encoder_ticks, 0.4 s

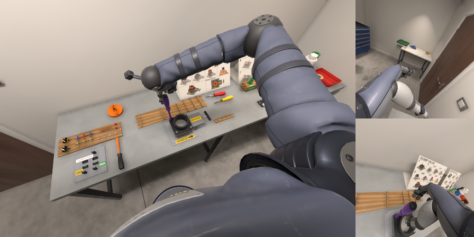R joints 95 28 -111 107 56 -90 123, 538 -134 1135, -1 0 -100, 78 -63 -1, 55, tips 15 12 125, 24 81 125, 7 82 125, -10 41 66, -21 39 59. L joints -1 139 22 138 -97 103 14, 398 404 1463, 74 40 -54, 48 -88 0, 96, tips 15 12 123, 21 -106 124, 4 -106 125, -13 -107 122, -28 -104 102. Torso joints 916. Base. Head -22 57. Camera 115 -26 1614, 50 -21 -84, -38 -93 0
3125,2366,784,3263,2691,1027,3447,55,15,12,125,24,81,125,7,82,125,-10,41,66,-21,39,59,2033,3629,2301,3620,947,3215,2205,96,15,12,123,21,-106,124,4,-106,125,-13,-107,122,-28,-104,102,916,0,0,2048,1794,2700

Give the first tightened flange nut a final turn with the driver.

3097,2364,772,3255,2660,1041,3459,55,15,11,125,24,81,125,7,82,125,-10,41,66,-21,39,59,2033,3630,2303,3621,949,3216,2206,96,15,12,123,21,-106,124,4,-106,125,-13,-107,122,-28,-104,102,916,0,0,2048,1795,2699
